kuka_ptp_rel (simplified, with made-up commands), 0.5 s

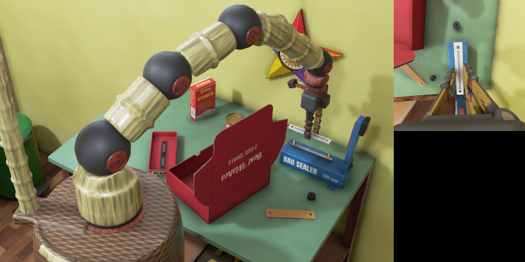R joints 37 58 9 64 1 45 73, 648 -458 158, 4 -2 -100, 94 -35 4, 19. Torso joints 456. Base. Camera -898 -463 1425, 74 19 -64, 24 -97 -1

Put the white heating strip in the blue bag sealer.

PTP_REL {A1 0.95, A2 5.72, A3 -1.08, A4 -5.54, A5 0.17, A6 3.59, A7 -1.55}
GRIP(9.4)
